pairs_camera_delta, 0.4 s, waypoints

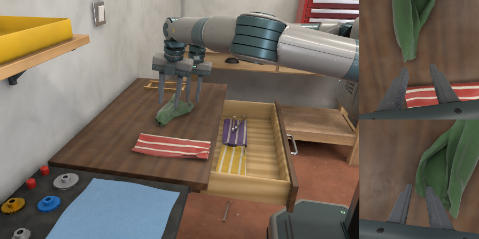R 55 -91 1272, -7 89 46, -98 -16 16, 30. L -40 -64 1046, -12 83 54, 97 22 -12, 45. Base. Camera 1333, 1 -89 -45

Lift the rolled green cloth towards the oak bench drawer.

R: position x=-2 y=+24 z=+10 rotation rx=-0.4 ry=+0.4 rz=-0.9 | L: position x=+0 y=+0 z=+0 | base forward=+0 left=+0 turn_left=+0.0
